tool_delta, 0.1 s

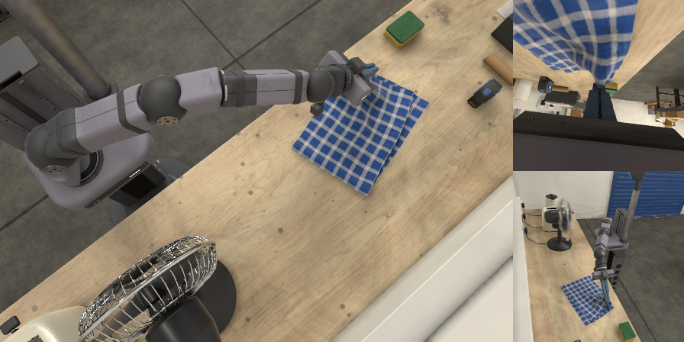R 293 848 494, 63 61 48, -61 0 79, 2. Camera 926, 0 97 26, 100 0 0

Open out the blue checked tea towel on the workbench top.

R497497494500500500498
